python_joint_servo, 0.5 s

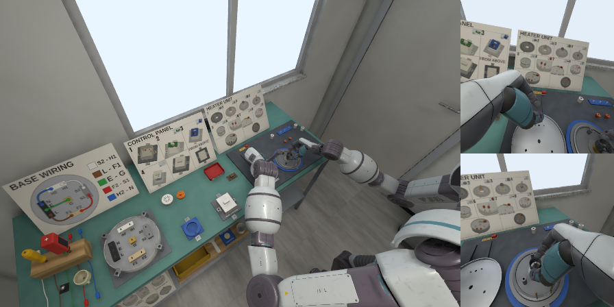R joints 22 21 -26 117 2 -73 78, 655 -87 65, 30 47 -83, 84 -54 -1, 14, tips 21 33 153, 24 79 154, 9 55 79. L joints 39 42 -38 110 36 -53 74, 711 122 129, 16 -62 -76, -97 -24 0, 2, tips 21 -42 153, 24 -74 155, 9 -54 92. Torso joints 553. Base. Camera 242 690 1034, 49 -39 -78, -58 -81 3
right.servo_j([0.377, 0.372, -0.453, 2.036, 0.040, -1.275, 1.369])
right.gripper.move(0.014)
right.move_thumb(0.021, 0.033, 0.153)
right.move_index(0.024, 0.079, 0.154)
right.move_middle(0.009, 0.055, 0.079)
left.servo_j([0.675, 0.737, -0.655, 1.912, 0.623, -0.926, 1.283])
left.gripper.move(0.002)
left.move_thumb(0.021, -0.042, 0.153)
left.move_index(0.024, -0.074, 0.155)
left.move_middle(0.009, -0.054, 0.092)
torso.move(0.553)
base.move(0.000, 0.000, 0.000)

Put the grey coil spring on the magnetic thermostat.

right.servo_j([0.365, 0.372, -0.452, 2.020, 0.034, -1.249, 1.369])
right.gripper.move(0.000)
right.move_thumb(0.022, 0.046, 0.150)
right.move_index(0.025, 0.068, 0.152)
left.move_index(0.023, -0.074, 0.154)
left.move_middle(0.009, -0.054, 0.093)
